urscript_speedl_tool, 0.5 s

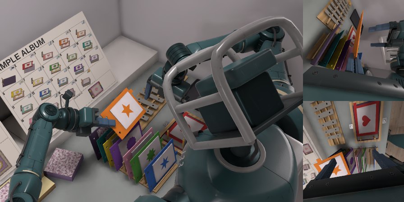R 39 851 841, -20 98 6, 83 20 -52, 110. L -124 864 774, 79 51 34, 60 -74 -30, 2. Base. Camera 1037, 0 70 71, 100 0 0

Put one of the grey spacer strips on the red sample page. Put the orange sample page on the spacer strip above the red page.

speedl(in_tool([-0.027, -0.104, 0.011, 0.34, -0.12, -0.13]), a=5) # right
rq_move(0) # right
speedl(in_tool([0.109, 0.019, 0.159, -0.32, 0.01, -0.50]), a=5) # left
rq_move(255) # left
set_base([0.000, 0.000, 0.000])
